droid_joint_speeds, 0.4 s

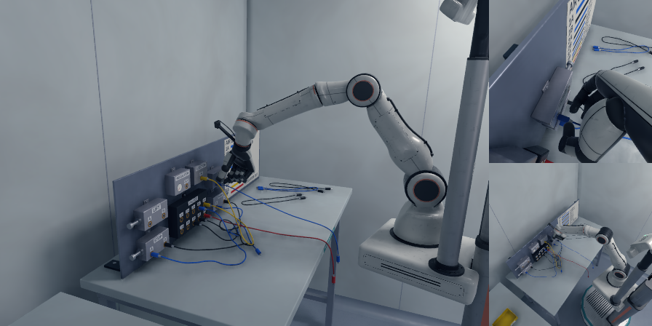R joints -20 29 85 -44 57 105, 760 192 999, 32 40 -86, 29 -91 -31, 10, tips 24 44 154, 25 90 157, 9 62 95, -14 59 83, -32 59 75. Torso joints 517. Base. Camera -225 1230 1471, 62 -74 -26, -77 -64 1

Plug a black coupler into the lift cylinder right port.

[0.01, -0.11, 0.13, 0.00, -0.02, 0.01, 0.92, 0.002, 0.000, 0.002, 0.000, 0.000, 0.000, 0.000, 0.000, 0.011, 0.000, -0.001, 0.009, 0.002, -0.004, 0.010, 0.000, 0.000, 0.000, 0.000]
